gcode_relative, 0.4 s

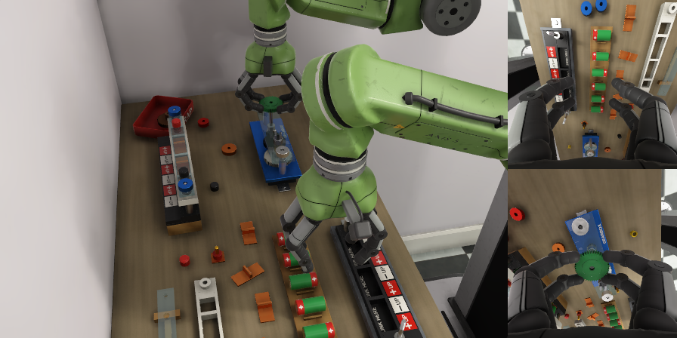R 425 -241 107, 0 0 -100, -95 30 0, 28, tips 18 -23 130, 18 21 129, -18 20 130, -18 -20 130. L 426 165 150, 0 0 -100, 100 0 0, 55, tips 18 36 146, 18 -36 146, -18 -36 147, -18 36 146. Base. Camera 587 585 683, -11 -74 -66, -98 17 -3

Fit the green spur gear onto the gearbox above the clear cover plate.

T1 G91 G1 X0.0 Y-0.7 Z-27.3 A0.0 B0.0 C0.0 S13.2
T2 G91 G1 X0.0 Y0.3 Z-0.1 A0.0 B0.0 C0.0 S55.9
